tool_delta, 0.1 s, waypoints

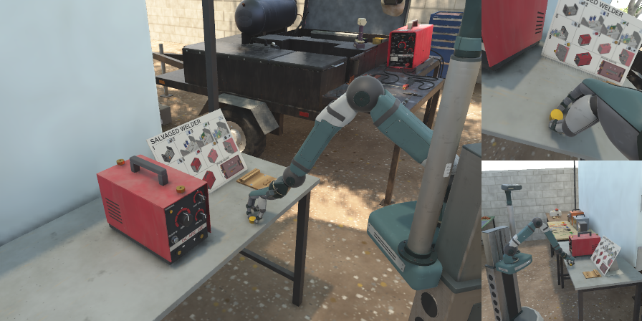R 28 801 1105, -26 94 -22, -62 0 78, 11, tips 16 27 125, 16 63 125, 6 44 74. Base. Camera 816, -1 46 89, 100 2 0

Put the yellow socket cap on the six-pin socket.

R500500501500500500489t501519494i503482493m500500498 B500500500
